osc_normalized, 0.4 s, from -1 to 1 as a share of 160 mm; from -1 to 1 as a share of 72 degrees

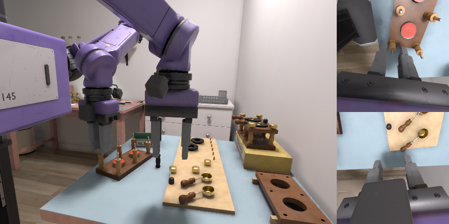R 496 -88 116, 0 0 -100, 100 0 0, 45. L 305 6 76, 0 0 -100, 93 -37 0, 25. Base. Camera 522 -430 263, -9 98 -20, 100 10 2

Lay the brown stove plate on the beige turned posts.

[0.000, 0.000, 0.000, 0.000, 0.000, 0.000, 0.03, -0.003, 0.004, 0.135, 0.000, 0.000, 0.000, 0.47, 0.000, 0.000, 0.000]
